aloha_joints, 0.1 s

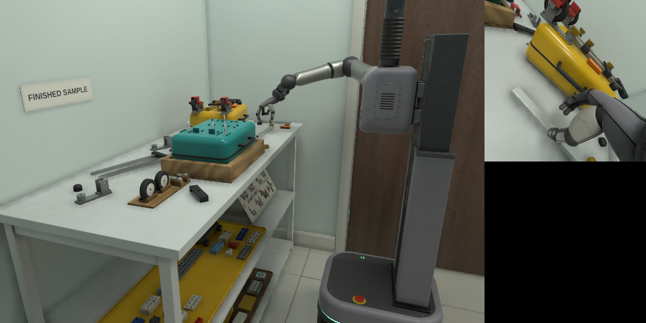R joints 118 65 54 104 -103 -45 46, 551 -238 823, 0 10 -100, 100 1 0, 34, tips 13 16 105, 20 63 105, 6 63 105, -8 34 56. Torso joints 636. Base. Camera 83 1321 1153, 34 -89 -31, -94 -35 -1
[2.054, 1.139, 0.939, 1.807, -1.804, -0.781, 0.805, 0.42, 0.013, 0.016, 0.105, 0.020, 0.063, 0.105, 0.006, 0.063, 0.105, -0.008, 0.034, 0.056, 0.636, 0.000, 0.000, 0.000]

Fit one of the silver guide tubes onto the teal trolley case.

[2.055, 1.137, 0.940, 1.804, -1.793, -0.784, 0.797, 0.43, 0.013, 0.016, 0.105, 0.020, 0.063, 0.105, 0.006, 0.063, 0.105, -0.008, 0.034, 0.056, 0.636, 0.000, 0.000, 0.000]
